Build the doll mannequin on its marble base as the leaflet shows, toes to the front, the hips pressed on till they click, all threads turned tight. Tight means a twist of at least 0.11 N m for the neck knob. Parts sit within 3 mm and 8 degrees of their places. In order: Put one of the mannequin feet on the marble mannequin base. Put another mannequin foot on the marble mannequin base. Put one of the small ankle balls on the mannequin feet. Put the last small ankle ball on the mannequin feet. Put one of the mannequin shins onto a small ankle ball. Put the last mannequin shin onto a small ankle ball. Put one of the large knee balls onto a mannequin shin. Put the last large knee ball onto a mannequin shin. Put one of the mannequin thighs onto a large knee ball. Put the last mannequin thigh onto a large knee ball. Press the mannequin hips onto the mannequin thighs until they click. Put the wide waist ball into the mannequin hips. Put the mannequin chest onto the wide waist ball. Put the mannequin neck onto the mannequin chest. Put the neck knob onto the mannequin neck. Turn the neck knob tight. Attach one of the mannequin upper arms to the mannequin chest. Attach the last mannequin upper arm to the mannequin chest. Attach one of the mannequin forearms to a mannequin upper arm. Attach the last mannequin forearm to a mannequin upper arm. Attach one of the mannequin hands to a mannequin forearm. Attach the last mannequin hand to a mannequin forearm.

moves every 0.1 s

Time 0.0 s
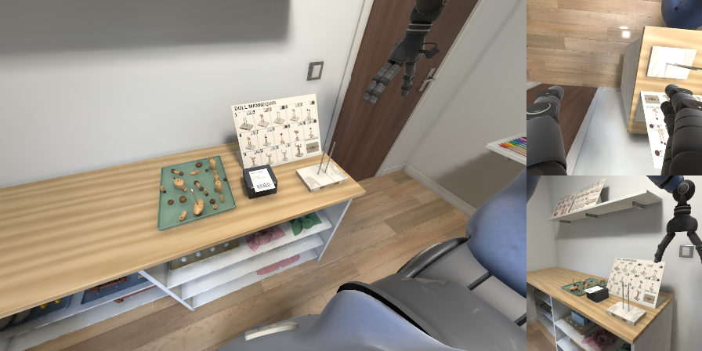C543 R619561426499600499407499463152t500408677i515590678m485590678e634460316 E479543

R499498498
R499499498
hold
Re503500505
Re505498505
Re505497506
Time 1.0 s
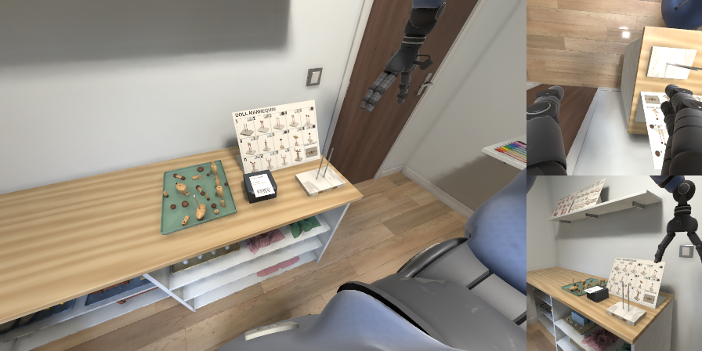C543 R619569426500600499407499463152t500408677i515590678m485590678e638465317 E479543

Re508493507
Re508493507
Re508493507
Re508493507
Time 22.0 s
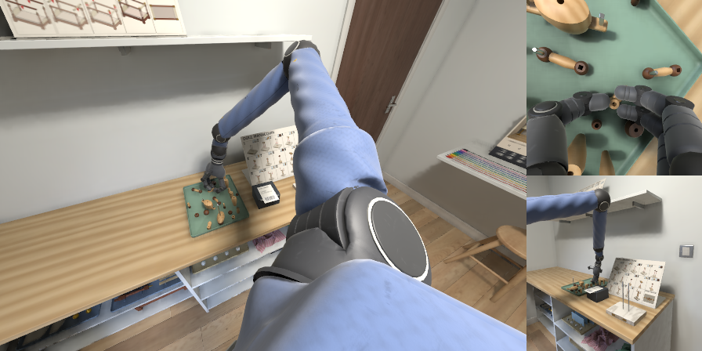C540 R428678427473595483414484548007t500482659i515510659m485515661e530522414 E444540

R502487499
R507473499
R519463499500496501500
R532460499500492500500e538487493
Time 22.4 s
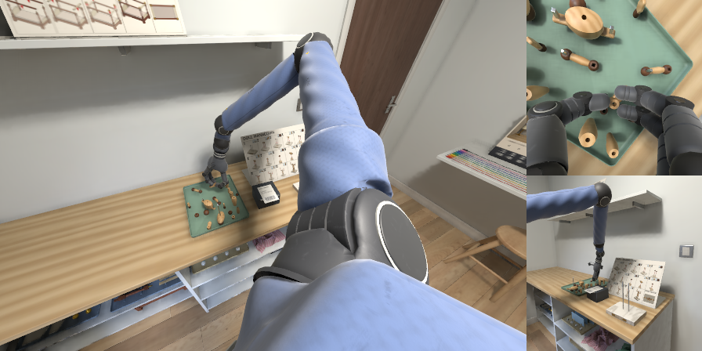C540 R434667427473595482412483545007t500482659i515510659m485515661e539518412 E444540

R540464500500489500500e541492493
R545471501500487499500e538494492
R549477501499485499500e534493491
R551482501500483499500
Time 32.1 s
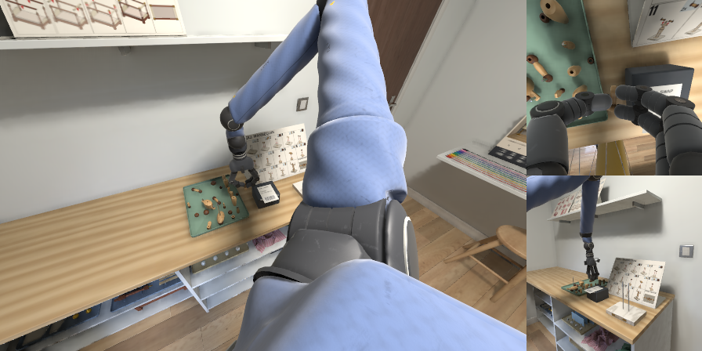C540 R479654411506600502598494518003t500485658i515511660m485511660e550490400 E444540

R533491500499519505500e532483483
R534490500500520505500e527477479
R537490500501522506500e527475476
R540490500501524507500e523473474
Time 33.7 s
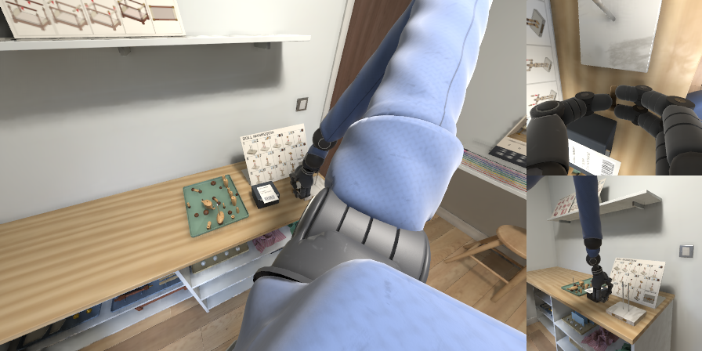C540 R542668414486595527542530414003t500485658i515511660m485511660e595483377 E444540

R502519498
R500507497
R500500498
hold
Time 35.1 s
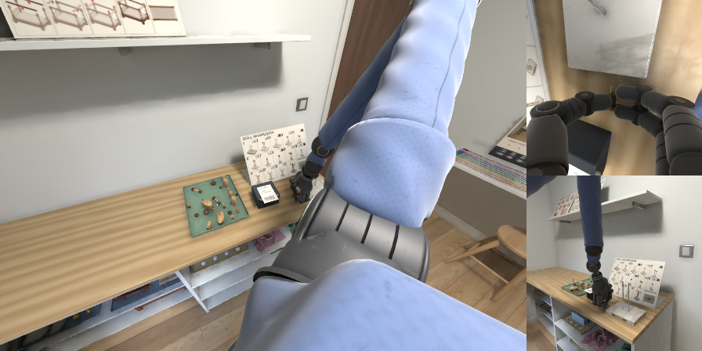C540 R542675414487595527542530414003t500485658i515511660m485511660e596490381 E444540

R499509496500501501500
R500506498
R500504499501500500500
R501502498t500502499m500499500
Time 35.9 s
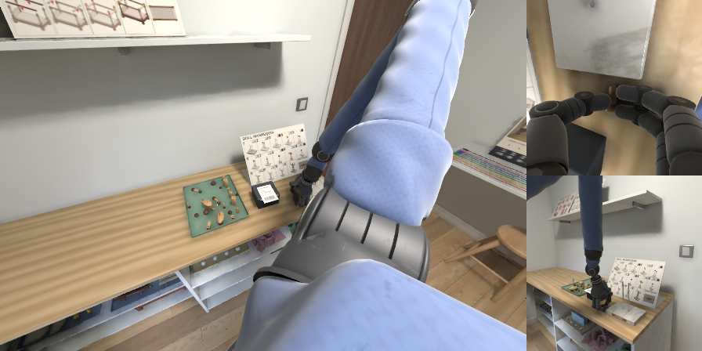C540 R543679413486595528541531414006t500484658i515512660m485512660e597494383 E444540

R502500495t500495500i500506500m500506500
R501499495t500495500i500507500m500507500
R502499495t500497500
R502498495
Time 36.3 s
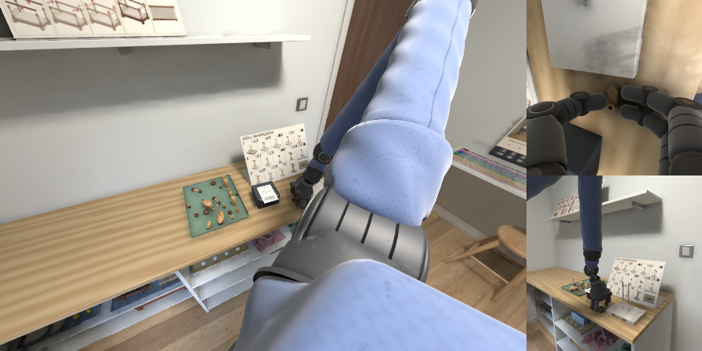C540 R543679411486595528541531414018t500479658i515519660m485519660e597494383 E444540

R502498495
R502498495
R502495496
R501490498
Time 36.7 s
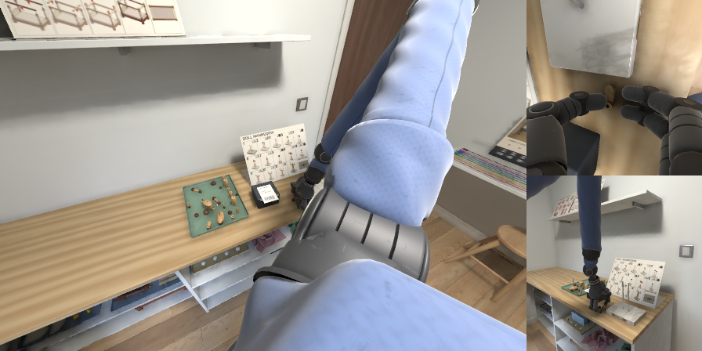C540 R544678409486595528541531414019t500478658i515520660m485520660e597493382 E444540

R500484498
R500482498
R500487499
hold
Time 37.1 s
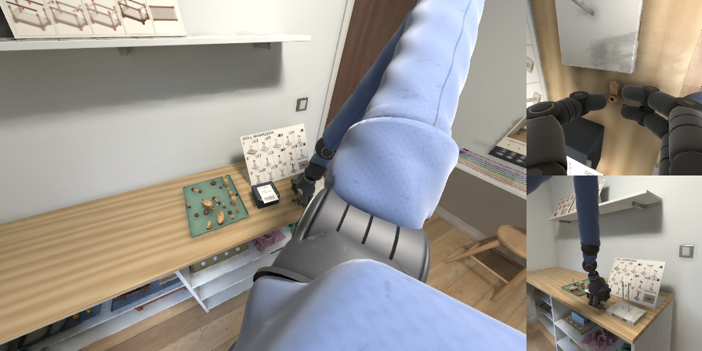C540 R544672410486595528541531414019t500478658i515520660m485520660e596487379 E444540

hold
R501499499
hold
hold
hold
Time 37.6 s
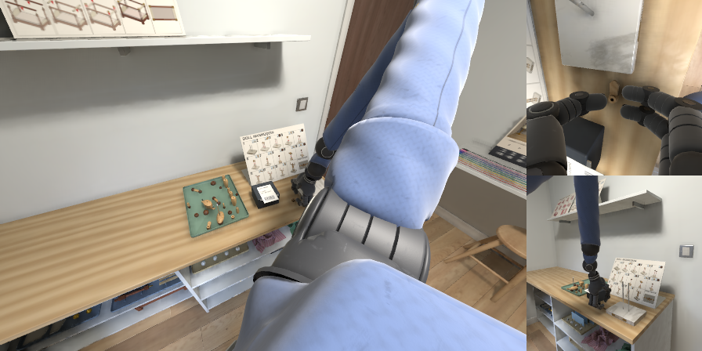C540 R544673409486595528541531414019t500478658i515520660m485520660e596487379 E444540

R501498498
hold
hold
hold
R497493499497504500500
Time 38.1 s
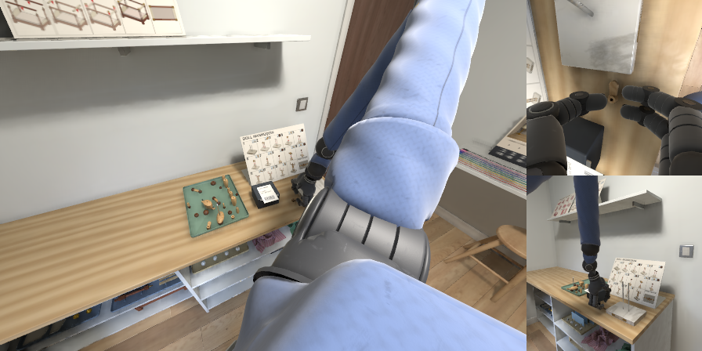C540 R544672409486595528541531414019t500478658i515520660m485520660e596487379 E444540

R494488500493511501500t500499500i500501500m500501500
R491490502486520503500
R489496503480528505500
R489501504478531508500
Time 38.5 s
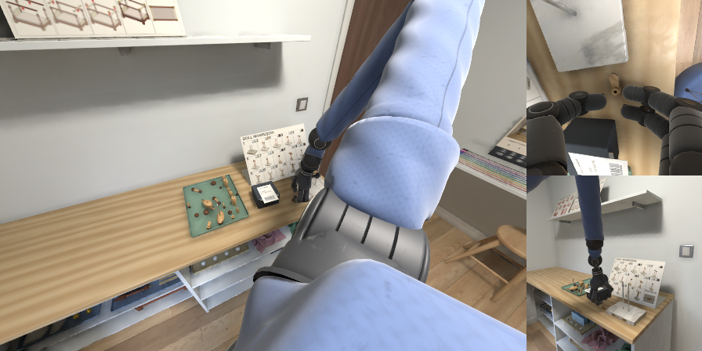C540 R541669410488599512513514402020t500478658i515521660m485521660e594485379 E444540

R491505503480530510500
R494509501485523508500
R495510500491514506500
R497506499496506503500
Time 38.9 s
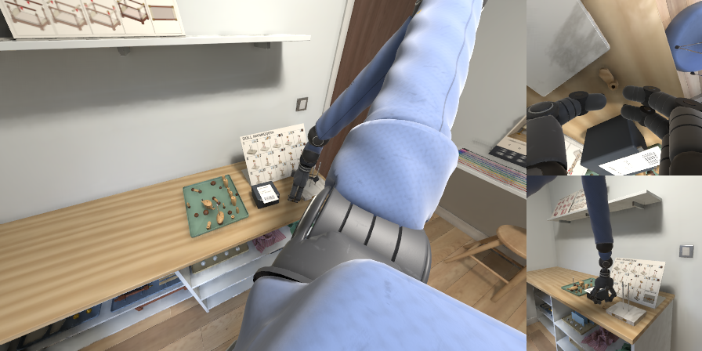C540 R537673410478597495478490403021t500477658i515521660m485521660e599492380 E444540

hold
hold
hold
R500506499
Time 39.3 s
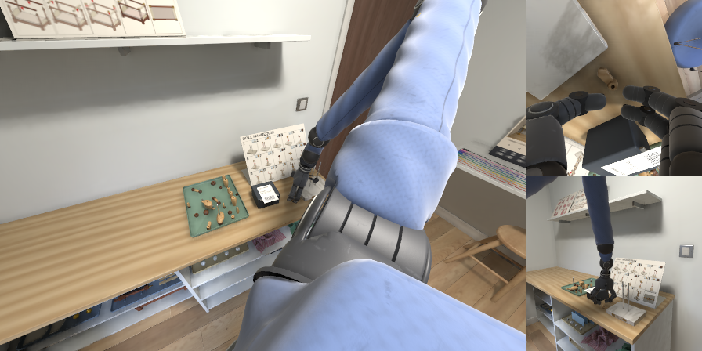C540 R537674411477597495477489403021t500477658i515521660m485521660e599493381 E444540

R500512499
R500514499
R501511500
R500506499
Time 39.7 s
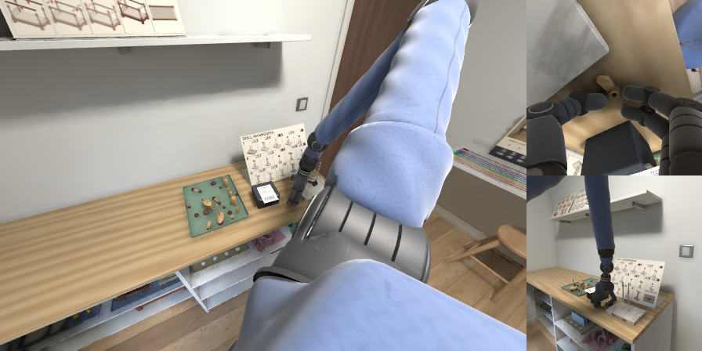C540 R537680411477597494477489403021t500477658i515521660m485521660e600498383 E444540

R500500498
hold
Rt500505500i500496500m500496500
Ri500495500m500495500
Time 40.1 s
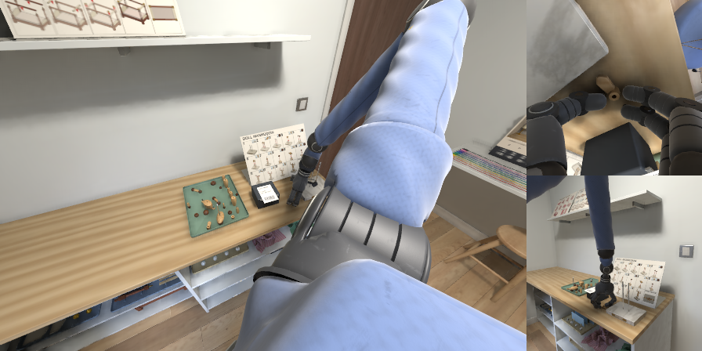C540 R537680411477597495477489403019t500478658i515520660m485520660e600499384 E444540

Rt500505500i500495500
Rt500503500i500495500m500495500
Rt500503500i500495500m500495500
Rt500498500i500500499m500495500
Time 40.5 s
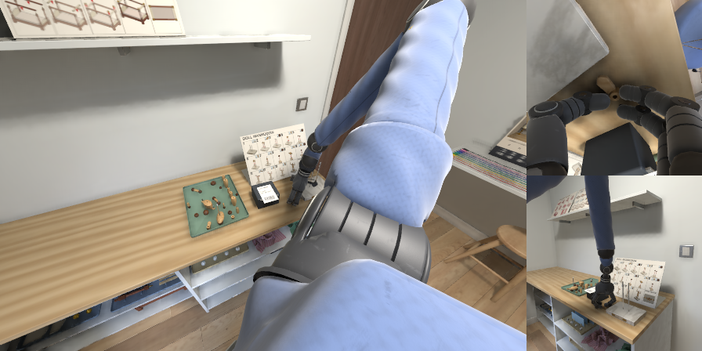C540 R537680411477597495477489403010t500482659i515516661m485514660e600499384 E444540

Ri500500499m500495500
Rm500495500
Rt500501500m500499500
Rt500503499i500498499m500500499
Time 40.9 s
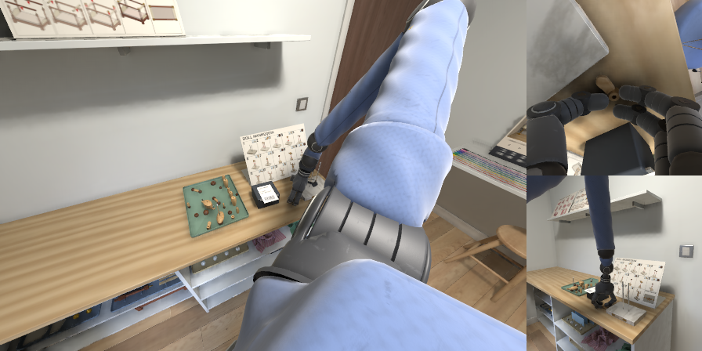C540 R537680411477597495477489403009t500481659i515516660m485509660e600499384 E444540

Rt500504500i500496500m500498500
Ri500498500
Rt500502499i500498499m500499500
Rt500503498
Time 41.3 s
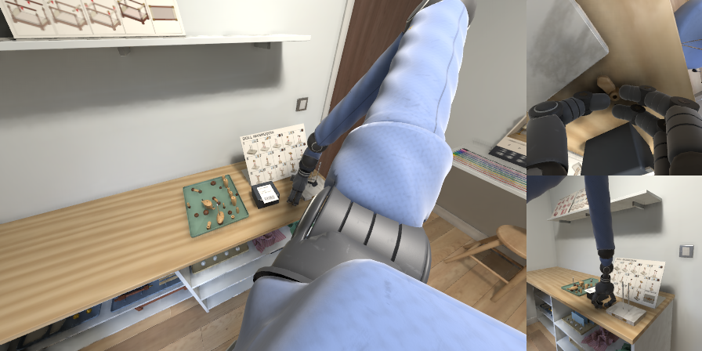C540 R537680411477597495477489403006t500483659i515516661m485508660e600499384 E444540

Rt500504498i500496498m500499499
hold
hold
R500488499e497492498
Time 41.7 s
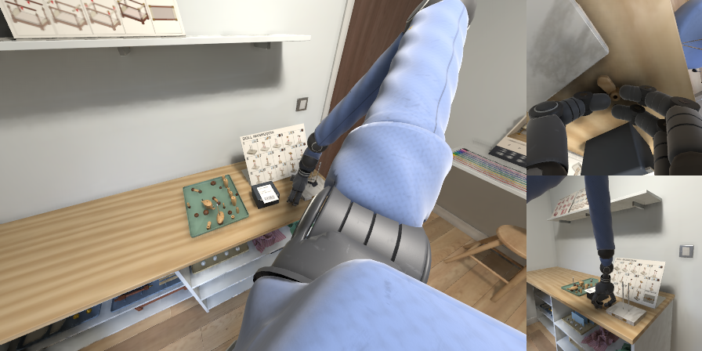C540 R537680411477597495477489403006t500483659i515516661m485507659e600499384 E444540

R501475499
R502460500
R504449501500503500500
R508444503500515500500
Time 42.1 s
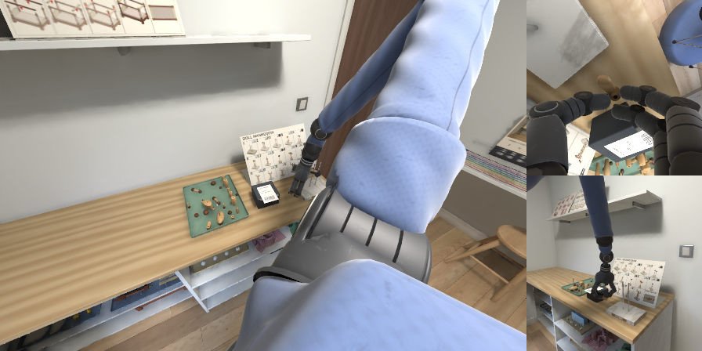C540 R538661411477597496472490404006t500483659i515516661m485507659e598484375 E444540

R512446506500528501500
R514453508500536501500
R517461510500539500500e510478468
R520469514500540500500e508484475
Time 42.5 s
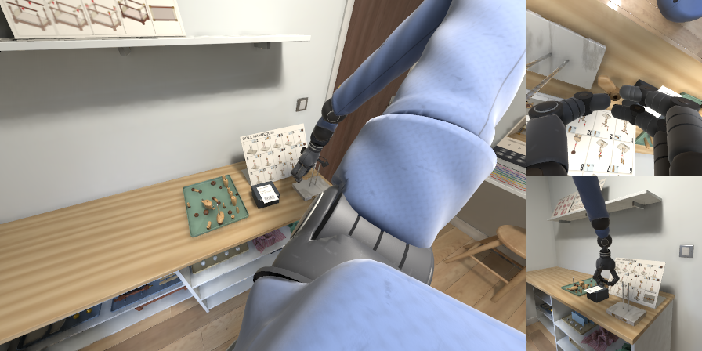C540 R545642417479597509426490433006t500483659i515516661m485507659e603469358 E444540

R522475516500540500500e508489480
R526480517500540500500e507494486
R529484519500540500500e505497491
R531484522500539500500
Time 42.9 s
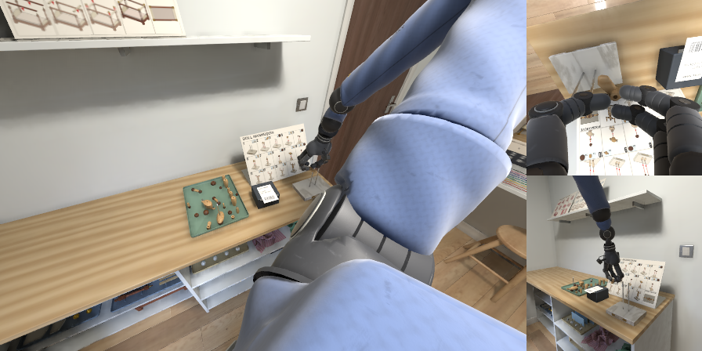C540 R557634426488597519401490489006t500483659i515516661m485507659e606464350 E444540

R531484522500537500500
R526487518500528499500
R519490513500517499500
R510494507500508499500
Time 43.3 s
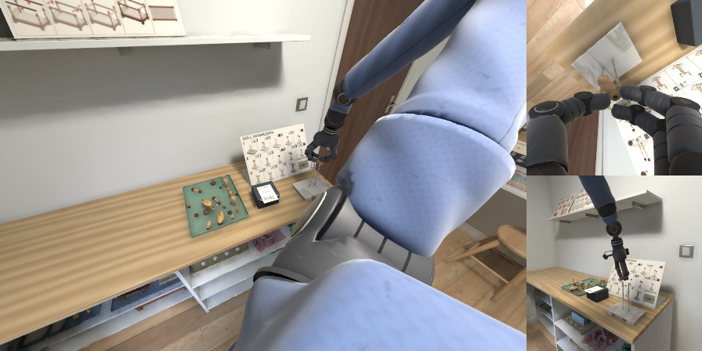C540 R568630433496598522404490525006t500483659i515516661m485507659e607463347 E444540

hold
hold
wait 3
R500499499
hold
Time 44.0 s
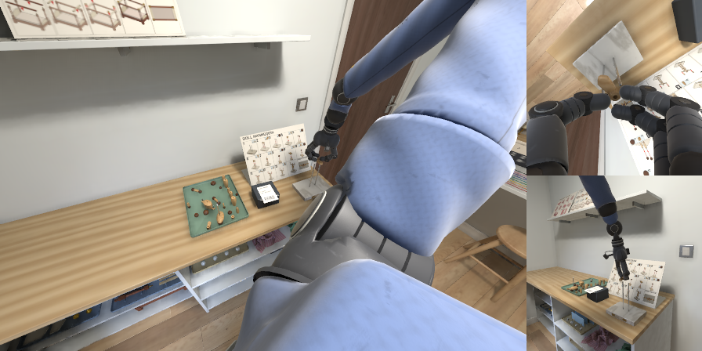C540 R568630434496598522404491526006t500483659i515516661m485507659e606463348 E444540

R500499499
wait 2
R494501499499500501500
R490504499
R493505499
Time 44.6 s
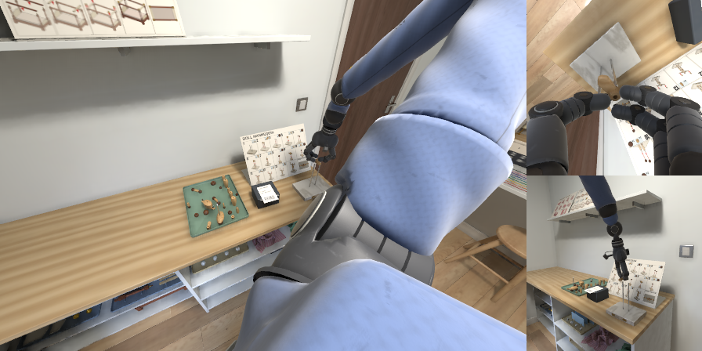C540 R566631434496598521404490526006t500483659i515516661m485507659e606465349 E444540

R497505499
R499503499
R500502499
R501502499
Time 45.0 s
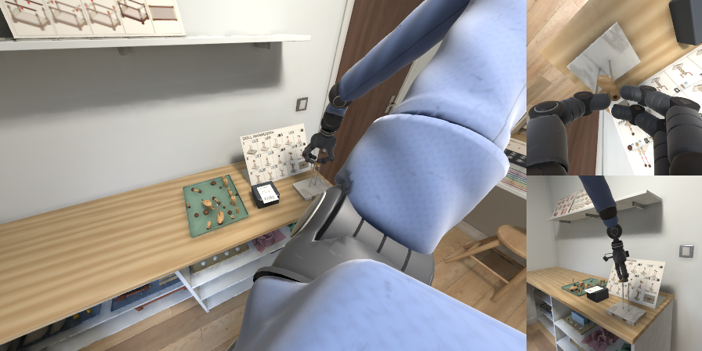C540 R565633434496598521404490526006t500483659i515516661m485507659e606466351 E444540

R500502499
R500501498
R500501498
hold
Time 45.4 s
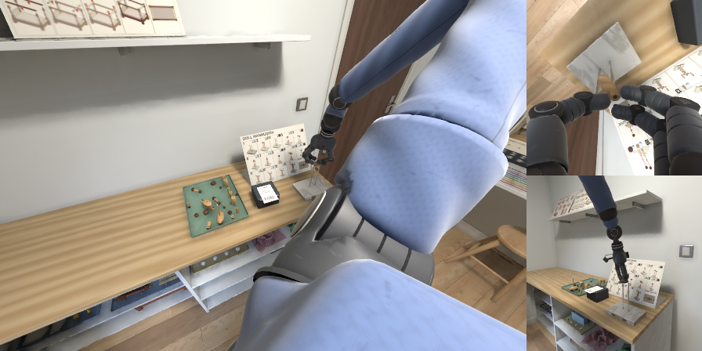C540 R565635434496598521404490526006t500483659i515516661m485507659e607467352 E444540

Rt500503499i500495497
hold
hold
R500502499497500500500
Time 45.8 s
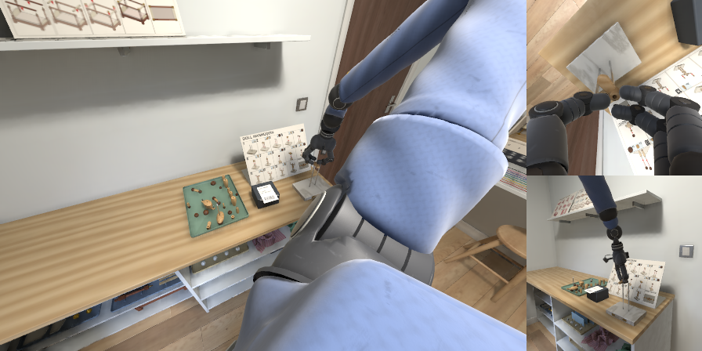C540 R565635434496598521404490526006t500483660i515516661m485507659e607467352 E444540

R500506499496499499500
R500509499499499499500e495508514
R499510498502500499500
R500512498505500499500
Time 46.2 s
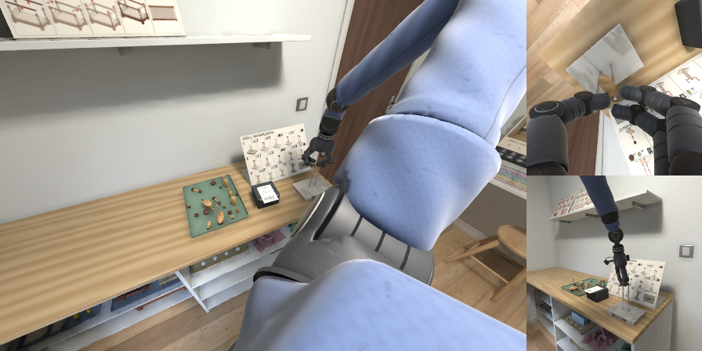C540 R565638434496598518404492525005t500483660i515516661m485507659e605469356 E444540

R500514497508500498500
R500516497509500498500
R500516497510500497500
R500516497510500497500
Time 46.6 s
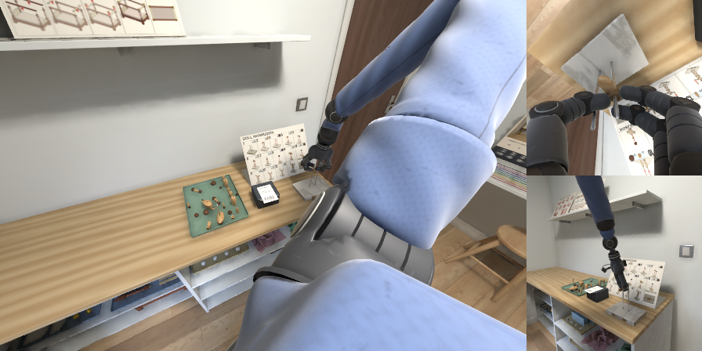C540 R565646434500595531403492524005t500483660i515516661m485507659e607473359 E444540

R499516497510500497500
R499516497510500498500
R500516497510500498500
R500516497509500498500
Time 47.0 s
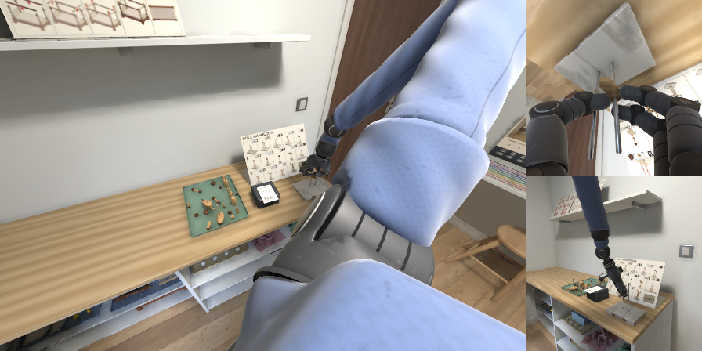C540 R565654433503590544403492523005t500483660i515516661m485507659e609480363 E444540

R500517497507500498500
R500517498
R500517498
R500516498501500500500
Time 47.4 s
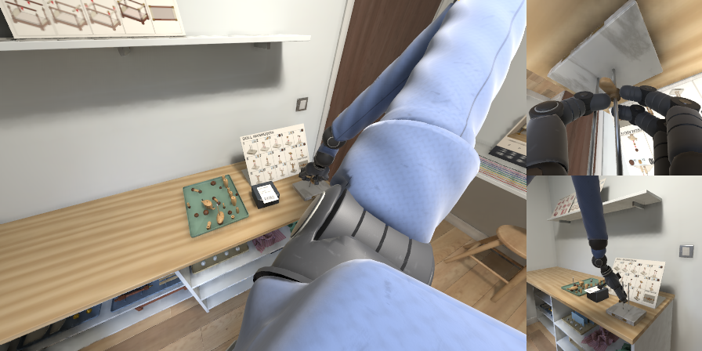C540 R565662433505587549403492522005t500483660i515516661m485507659e610488369 E444540

R499516498
R500516498
R500516498
R500515498
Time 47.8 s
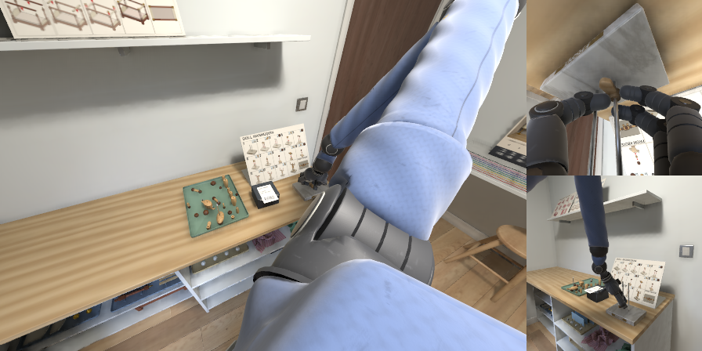C540 R565670433504587549403492522005t500483660i515516661m485507659e610495373 E444540

R500512498t500502499i500496498
R500506498t500501499i500499499
R500501498t500499500i500501500m500501500
Rt500498500i500502500m500503500
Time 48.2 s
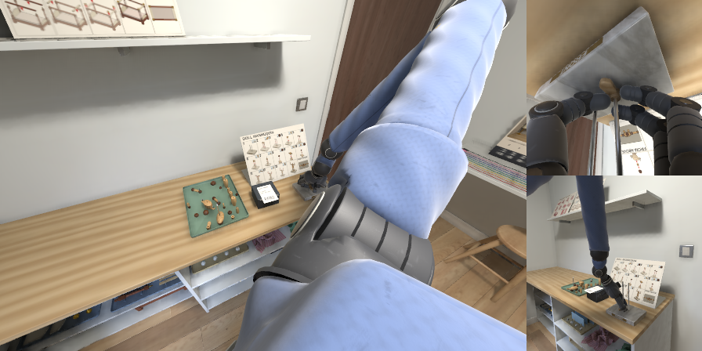C540 R565674433504587549403492522006t500483659i515517660m485507659e610498375 E444540

Rt500496500i500504500m500504500
Rt500495500i500505501m500505500
Rt500495500i500508501m500511501
Rt500497499i500509501m500510501
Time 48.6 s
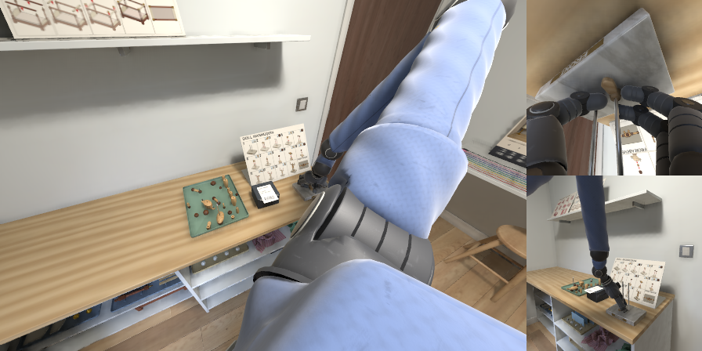C540 R565674433504587549403492522015t500478660i515519659m485513659e610498375 E444540

Rt500499499
Ri500506501
Ri500504501m500502500
Rm500501500
hold
Ri500502501
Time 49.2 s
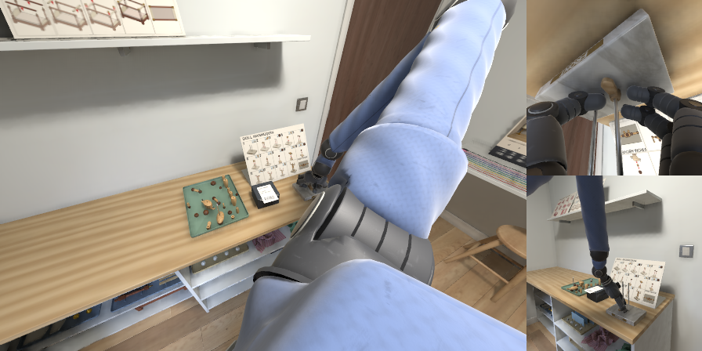C540 R565674433504587549403492522024t500477658i515526660m485521660e610498375 E444540

Ri500501501
R500498498t500497500i500504501m500504500
R499493494497501500500i500505502
R498488489493503501500
R498491484483507503500i500498500
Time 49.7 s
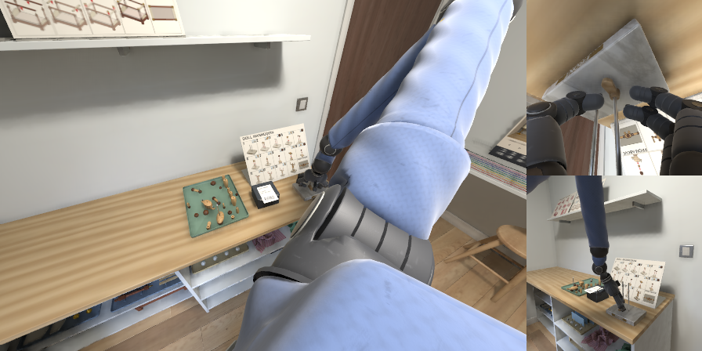C540 R565671429505591542404493526031t500474659i515530661m485524660e610495374 E444540

R499497480474511505500i500495499
R499499479472512505500i500495499
R500500480474510505500
R500500485481507504500
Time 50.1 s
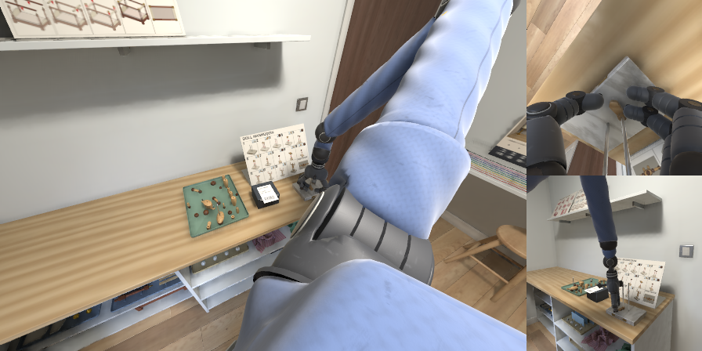C540 R564672420501600505409499542029t500474658i515525660m485525660e608493374 E444540

hold
R500498498498501501500
hold
hold
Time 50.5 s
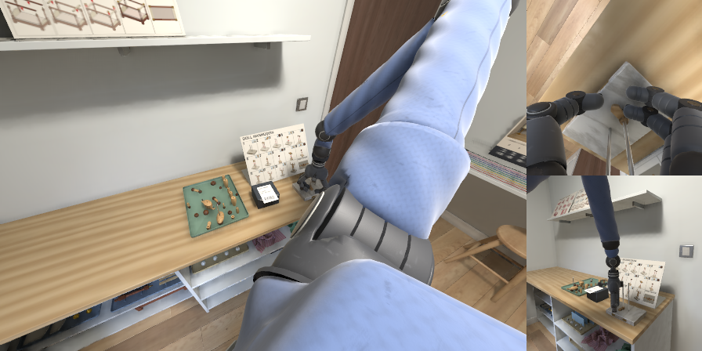C540 R564672419500600501410500544029t500474658i515525660m485525660e608494374 E444540

R501503498
R501510498
R504509498
R507503497
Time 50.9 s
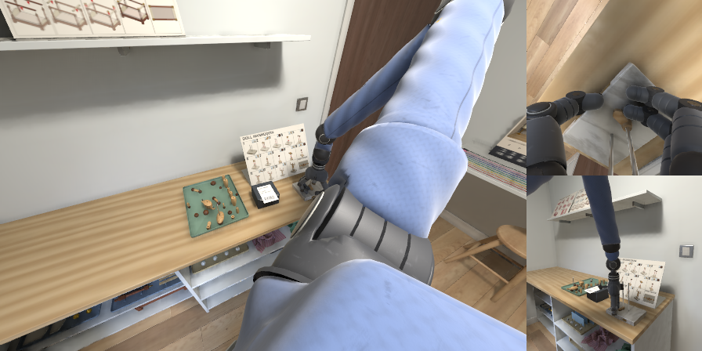C540 R565675418500600500410500544028t500474658i515525660m485525660e608496375 E444540

R507499497500500500500
R504498497
R500498498
R497498499
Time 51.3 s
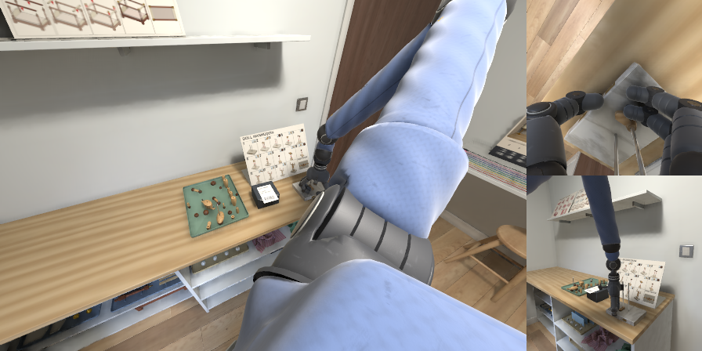C540 R567675418500600500410500544028t500474658i515525660m485525660e609496375 E444540

R498499500
hold
hold
R499496498
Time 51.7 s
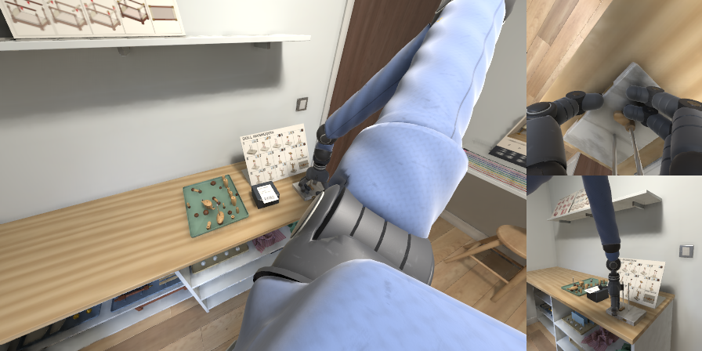C540 R566675418500600500410500544028t500474658i515525660m485525660e609496375 E444540

R495487497
R489478496
R474470491500498500500e494486495
R459466486500496500500
